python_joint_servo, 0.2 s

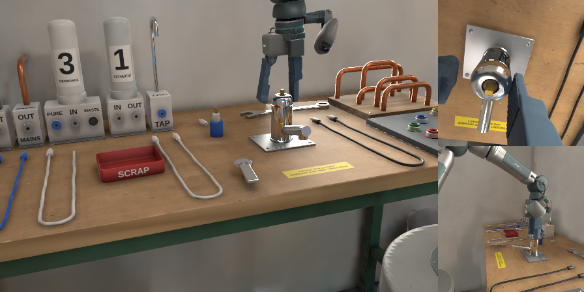R joints -16 20 98 -4 63 -165, 538 135 112, 0 -6 -100, 5 -100 6, 62. Torso joints 68. Camera -400 479 360, 92 -16 -35, -19 -98 -3
arm.servo_j([-0.288, 0.354, 1.703, -0.064, 1.105, -2.874])
arm.gripper.move(0.062)
torso.move(0.068)

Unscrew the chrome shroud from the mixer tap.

arm.servo_j([-0.285, 0.350, 1.706, -0.062, 1.110, -2.816])
